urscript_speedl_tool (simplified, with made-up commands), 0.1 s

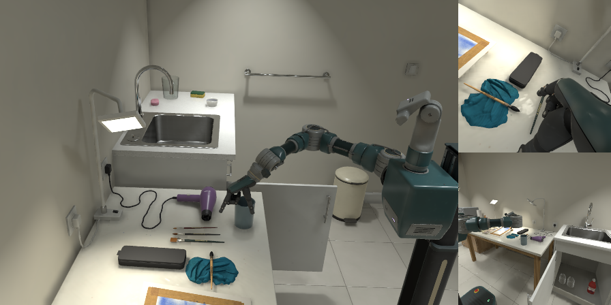R 61 828 1248, -3 97 -26, -100 -3 -3, 72, tips 15 -12 123, 15 106 124, 6 44 74, -10 40 66, -22 39 60. Camera 1016, 2 43 90, 100 -4 0

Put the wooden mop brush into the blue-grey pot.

speedl(in_tool([0.000, 0.000, 0.000, 0.00, 0.00, 0.00]), a=5)
rq_move(65)
set_thumb([0.000, 0.000, 0.000])
set_index([0.000, 0.000, 0.000])
set_middle([0.000, 0.000, 0.000])
set_ring([0.000, 0.000, 0.000])
set_little([0.000, 0.000, 0.000])
